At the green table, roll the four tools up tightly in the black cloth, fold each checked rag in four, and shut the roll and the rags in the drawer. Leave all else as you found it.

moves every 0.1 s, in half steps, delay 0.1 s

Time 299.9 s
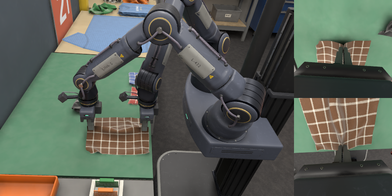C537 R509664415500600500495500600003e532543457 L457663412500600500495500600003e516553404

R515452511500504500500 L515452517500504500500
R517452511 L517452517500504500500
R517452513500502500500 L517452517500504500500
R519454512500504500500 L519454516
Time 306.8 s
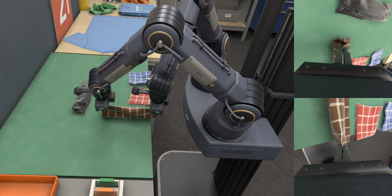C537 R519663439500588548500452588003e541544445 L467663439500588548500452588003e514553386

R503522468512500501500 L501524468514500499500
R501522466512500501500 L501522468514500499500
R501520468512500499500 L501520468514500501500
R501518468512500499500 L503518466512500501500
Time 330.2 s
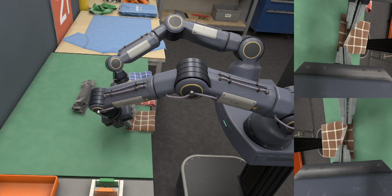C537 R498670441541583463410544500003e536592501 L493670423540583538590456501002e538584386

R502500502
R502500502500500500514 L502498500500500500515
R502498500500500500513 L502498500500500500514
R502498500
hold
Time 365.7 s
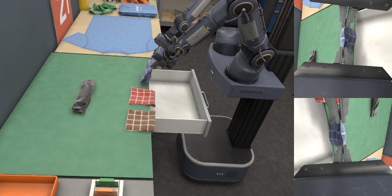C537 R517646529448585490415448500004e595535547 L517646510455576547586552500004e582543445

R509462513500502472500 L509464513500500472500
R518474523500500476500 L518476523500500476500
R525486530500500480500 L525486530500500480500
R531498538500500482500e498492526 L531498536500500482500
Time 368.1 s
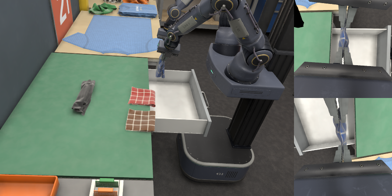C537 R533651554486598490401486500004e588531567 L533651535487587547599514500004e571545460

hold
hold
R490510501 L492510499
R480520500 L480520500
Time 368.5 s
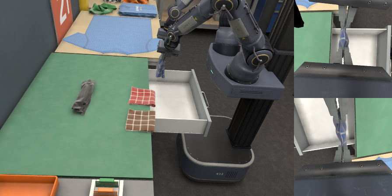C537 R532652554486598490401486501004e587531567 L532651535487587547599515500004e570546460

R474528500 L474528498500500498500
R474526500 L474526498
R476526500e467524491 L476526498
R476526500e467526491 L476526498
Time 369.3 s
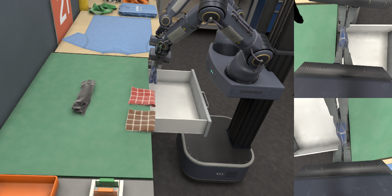C537 R522664553486599490401486500004e574541565 L522664534488587547599514500004e561557461

R498534500498500504500e474522500 L498536500500500504500
R500536502500500504500 L500536500498500504500
R504536502 L504534500498500504500
R508536501500500502500 L508536499
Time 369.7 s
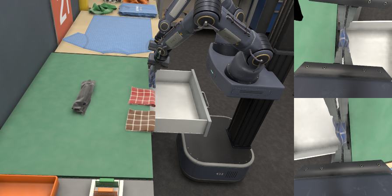C537 R522671553484598490401484500004e570545565 L522671534486587547599516499004e557561463

R512532501 L512534499
R518530502 L518532500
R522528502 L524528500
R526526502 L528526500
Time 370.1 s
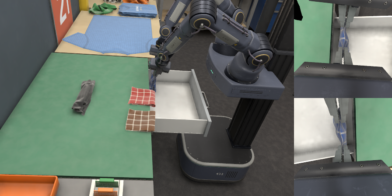C537 R525678554483598489401483500004e566549566 L525678534486587547599517499004e555564465

R530520501500500502500 L530520499500500502500
R534516501 L534516499
R536514501500500502500 L536514499498500502500
R538514501500500502500 L536514499498500502500
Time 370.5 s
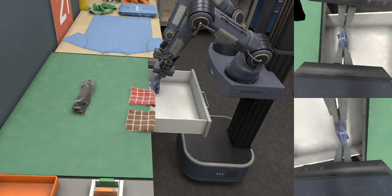C537 R531682553482598489402482500004e565550567 L531682534484587547598518499004e554564469

R536516501 L534516499
R534518501500500502500 L534518499500500502500
R532520501500500502500 L534520499
R532520501500500504500 L534520501500500504500
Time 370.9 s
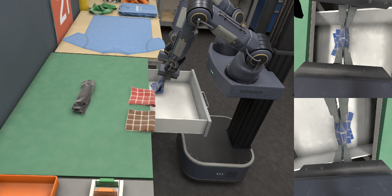C537 R538686553480597489402480500004e563552568 L538686534483586547598519499004e553564474

R532520501 L532520499498500504500
R532520501500500502500 L532522499
R530522501500500502500 L530522499500500502500
R530524499 L530524499500500502500
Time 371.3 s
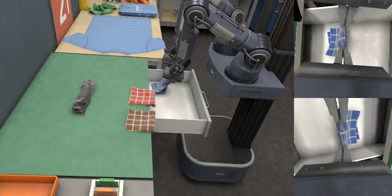C537 R544690554478597489402478500004e560556569 L544690534481586547598522499004e552566481

R530524499 L530524499
R530524501e479530510 L530524499e492524519
R528524502 L530524499e489526513
R530526501 L530526499
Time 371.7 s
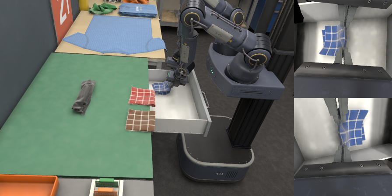C537 R550696553478597490402478500004e556562571 L550696534481586547598522499004e550571485

R530524499 L530524499
R530524499 L530524499
R530522501 L530522499
R530522501 L530522499
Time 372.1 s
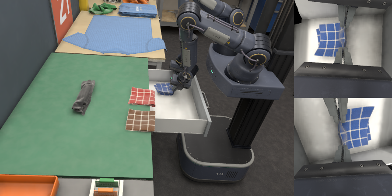C537 R556701553478597490402478500004e552568571 L556701534481586547598522499004e548577489

R520512500 L520514498
L510506499
R502500500
hold
R502500500500500500515 L502500500500500498514
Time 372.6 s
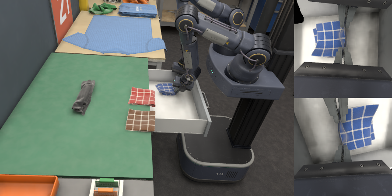C537 R558703553478597490402478500004e551571570 L558702534480586547597523499004e547579491

hold
hold
L500500500
hold
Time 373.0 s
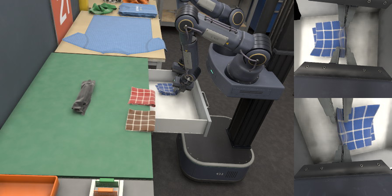C537 R558703553478597489402478500018e551571570 L558703534481586547598522499018e547579491

hold
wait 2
R502496502 L502496500500500498500
R510482501501500488500 L510482499499498486500
R518466500500500476500 L518464498498498476500
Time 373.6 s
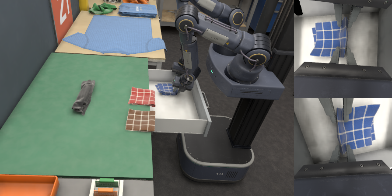C537 R559702554481598490402481500019e552569570 L559702534484587547598518500018e547577489

R516450497498500478500 L516448497498500478500
R508444497 L507440493
R499440494498500496500 L499438490498500496500
R493440493 L493438487498500500500
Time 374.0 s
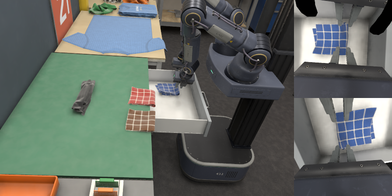C537 R560691553491599488400491501019e560555570 L560690533493589546600508500018e552565481

R485440489496500504500 L483438483497500506500
R477442486495498512500 L474442478497500514500
R470446482491498517500 L468444475498500518500
R464446481492498519500 L465446469498498518500
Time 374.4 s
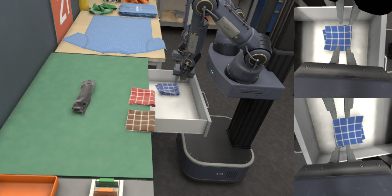C537 R556679550484598485401484500019e568545572 L555678528486589544599516500018e561552477

R464446479491498517500 L463446469496498518500
R464448479493498517500 L463450471495500516500
R462448477492498519500 L461448469495500516500
R462450475492498519500 L461450465498498518500
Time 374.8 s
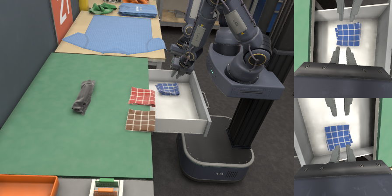C537 R548668546473594479404472500019e576538575 L547668522475587541596528500018e570542473

R462454473492498521500 L461458463496498522500
R455458468490496527500e506494522 L456462456494498527500
R455466466491496531500e490506523 L456468454495498531500
R453470464491496533500e481512518 L456470452495496531500
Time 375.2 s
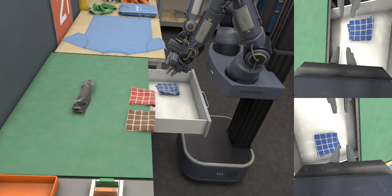C537 R539660539457586473410456500019e577536579 L539660513459583538590544500018e577537470

R453470462491494533500e479516508 L454472450493496531500
R455472464491494531500 L456474452493496531500
R472482476492496521500 L473484468496498520500
R491492491
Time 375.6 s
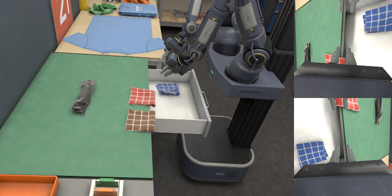C537 R530655533442574466421439500019e574539580 L530655504443575534579561500018e579536471

hold
L502498502
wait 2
B500504500
B500515499
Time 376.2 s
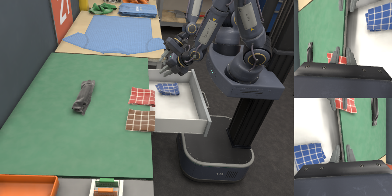C537 R530655532442574465421438501019e573539580 L530655504443575534579561500018e579535470

B500531499
B501546498
B501555498
B501559497
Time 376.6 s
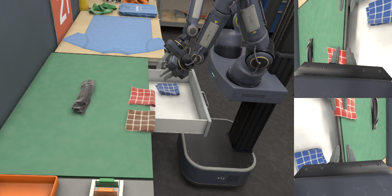C537 R530655519442574466421438501019e573539564 L530655491443575534579561499018e578536454

B500557498
B500547498
B500535499
B500518499
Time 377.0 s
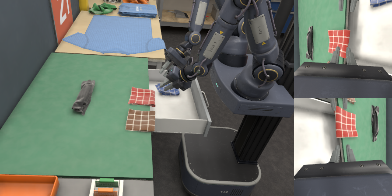C537 R530655498442574466421438501019e573539544 L529655469443574535579561499018e578535435

hold
hold
hold
hold
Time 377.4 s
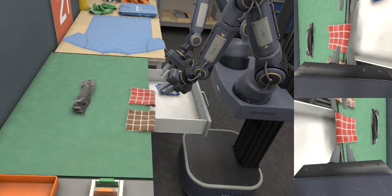C537 R530655496442574466421438502019e573539543 L529655468443575535579561499018e578535434

hold
hold
hold
R496514494501500514534 L496514500501500514534
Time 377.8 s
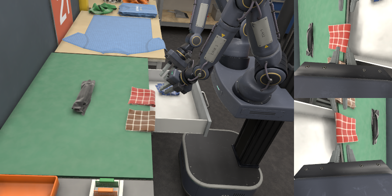C537 R530655496442574466421438501019e573539543 L529655467443575535579561499018e578535433

R491530489501500530500 L492530497501500530500
R489542485501498536500 L492542495499498538500
R491540489501498536500 L492540495499498538500
R493544491501500538500 L496544496499498538500
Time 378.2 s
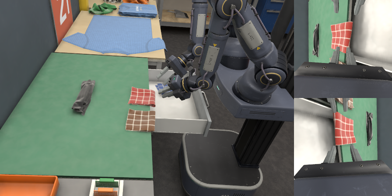C537 R527662493427560466437423500053e562552533 L527662467428560534563577499032e561550441

R495546490499500538500 L496546500501500538500
R497548492499500538500e451624440 L498550504501500538500
R500546496499500534500 L498546504501500536500
R502532498500500524500 L500530504500500524500
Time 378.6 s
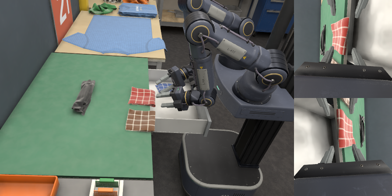C537 R526672492414539466458409500053e552576520 L526673467415539535542591499052e546578445

hold
L502498502
R502498502
hold
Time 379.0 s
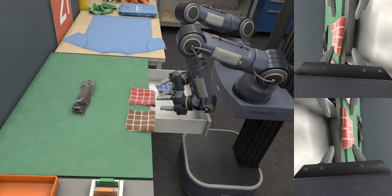C537 R526674491413535466463407500053e551580519 L526674467413536535538593500052e545582445

hold
R492498499 L492496503
R484496497 L482496505500498502500
R478494496 L476494506
R478494496 L478494506
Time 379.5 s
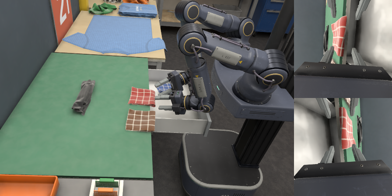C537 R524673491413535466462407500053e552579519 L523673468413535534537593500052e545581445

R478494496 L478494506
R478496496 L478496506
R478496496 L478496504
R480496498 L480496504
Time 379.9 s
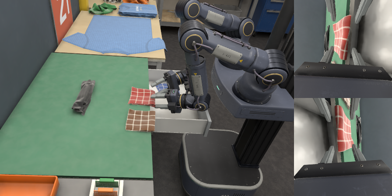C537 R519673490413535466463407500053e552577520 L518673469413535534537593500052e546578446

R488496499 L486496503
hold
hold
hold
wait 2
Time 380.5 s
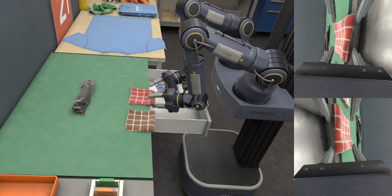C537 R517672490413535466463407500053e552576521 L516672469413535534537593500052e546577446

R502500500 L504500500
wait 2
R502498500
hold
R502498500500500500460 L502498500500500500460
R502498500500500500460 L502498500500500500460
R502498500500500500460 L500498500500500500460
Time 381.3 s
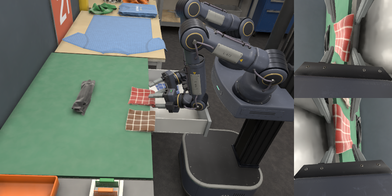C537 R517673489413535466462407500053e552576520 L517672469413535534537593500052e546577446

L500498500500500500460
L502498500500500500467
R502498502500500500460
hold
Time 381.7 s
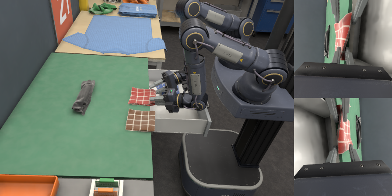C537 R517672489413535466462407500020e552576520 L517672469413535534537593500013e546577446

hold
hold
hold
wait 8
R502482500499500486500 L502482502501500486500
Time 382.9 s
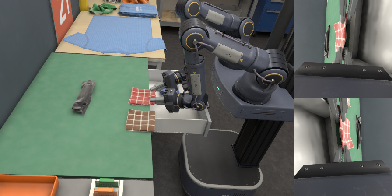C537 R517672489413536466462407500005e552576520 L517672469413535534537593500005e546577446

R504464500499500470500 L504464502499502470500
R506452501499500462500 L506452503499502462500
R508452501499500460500 L508454503499502460500
R506452501499500462500e551408558 L506454503501500460500
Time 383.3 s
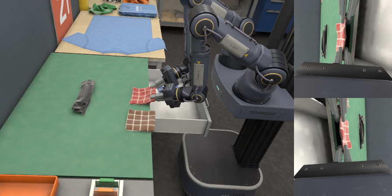C537 R518666489422552466445417501005e559557530 L517666469422552535555584500005e557555443

R504454504501500464500e553418552 L506454503501500462500
R502454506501500464500 L504452506499500464500
R503452508501500464500 L503452508499500466500
R503452508499500466500 L503454510499502466500
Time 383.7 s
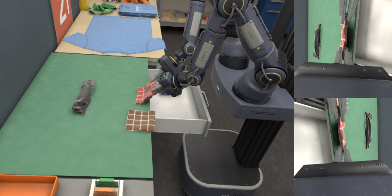C537 R518656490437570466425433501004e570542538 L518656470437570534574567500005e573539436

R503452508499500466500 L503452508499502464500
R505456510501500466500 L502454506499500466500
R505456512501500468500 L505456508499500468500
R510464519499500470500 L510466519499500470500
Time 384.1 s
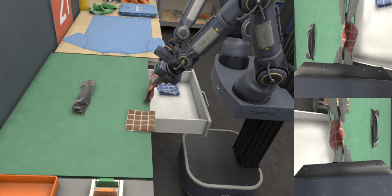C537 R518647492455583466412453501004e582533538 L518647472455583534588548500005e582535422

R515476531500500474500 L514476529500500474500
R517490541500500478500 L520490543500500478500
R520500546500500482500 L522498548500500480500
R520506550500500482500 L522504550500500480500
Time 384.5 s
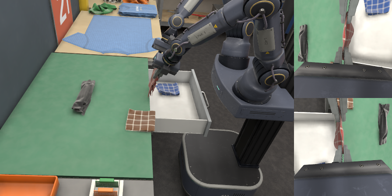C537 R521643498470589466405469501004e585531541 L521643478470589534595532500005e580537421

R520510548500500482500 L518508547501500484500
R516516545501500486500e490506519 L516518545501500486500
R511524541499500490500e483510517 L511526541501500490500
R509534537499500492500 L509534537499500492500
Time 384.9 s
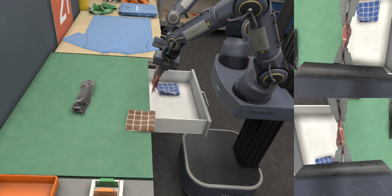C537 R524646508480592466402479501004e583532546 L524646487481592534598521500005e575539426

R505538536499500494500 L507536536500500496500
R505540536502500496500 L505540536500500496500
R505540534500500496500 L505540534500500496500
R505540534499500494500 L505540534499500494500
